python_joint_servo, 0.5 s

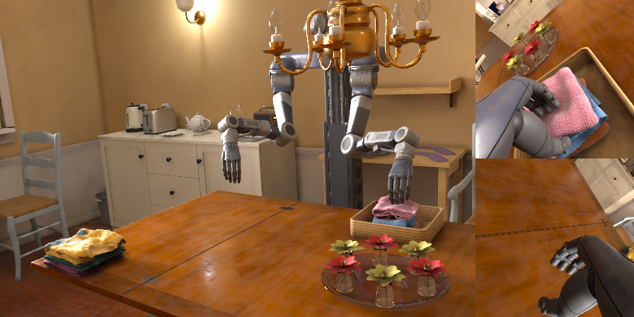R joints -28 45 47 71 0 -82 -57, 604 -112 902, 1 0 -100, 75 66 0, 50, tips 15 14 124, 21 79 125, 4 80 125, -13 80 122, -28 82 110. L joints 13 30 51 80 13 -73 -58, 482 501 856, 11 4 -99, -98 -14 -12, 45, tips 15 -17 125, 21 -77 125, 4 -77 125, -12 -78 121, -28 -79 110. Torso joints 629. Base. Camera 2075 1108 1362, -76 -62 -19, -62 78 -7
right.servo_j([-0.481, 0.780, 0.813, 1.238, -0.003, -1.437, -0.999])
right.gripper.move(0.050)
right.move_thumb(0.015, 0.014, 0.124)
right.move_index(0.021, 0.079, 0.125)
right.move_middle(0.004, 0.080, 0.125)
right.move_ring(-0.013, 0.080, 0.122)
right.move_little(-0.028, 0.082, 0.110)
left.servo_j([0.222, 0.519, 0.882, 1.404, 0.222, -1.279, -1.006])
left.gripper.move(0.045)
left.move_thumb(0.015, -0.017, 0.125)
left.move_index(0.021, -0.077, 0.125)
left.move_middle(0.004, -0.077, 0.125)
left.move_ring(-0.012, -0.078, 0.121)
left.move_little(-0.028, -0.079, 0.110)
torso.move(0.629)
base.move(0.000, 0.000, 0.000)

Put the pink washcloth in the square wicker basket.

left.servo_j([0.264, 0.587, 0.830, 1.406, 0.079, -1.433, -0.944])
left.move_index(0.021, -0.076, 0.125)
left.move_middle(0.004, -0.076, 0.125)
